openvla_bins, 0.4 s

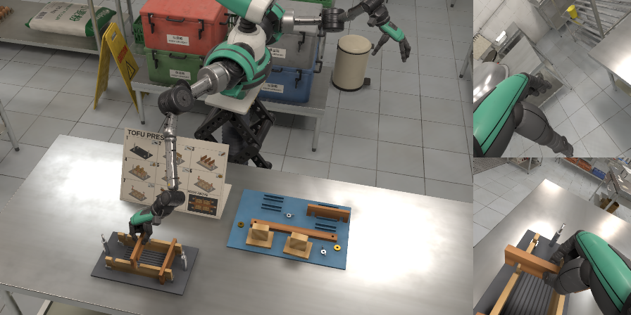R -331 287 1721, -10 87 49, -97 -19 14, 1, tips 15 35 124, 16 58 125, 7 45 63, -10 42 56, -22 42 51. L 595 -397 1950, -1 72 69, -93 -25 25, 96, tips 15 12 123, 21 -106 124, 4 -106 125, -13 -107 122, -28 -104 102. Base. Camera 2330, 1 -72 -69

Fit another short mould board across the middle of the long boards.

131 135 139 126 135 126 0 128 128 128 128 128 128 128 128 128 128 128 128 128 128 128 128 128 128 128 128 128 255 128 128 128 128 128 128 128 128 128 128 128 128 128 128 128 128 128 128
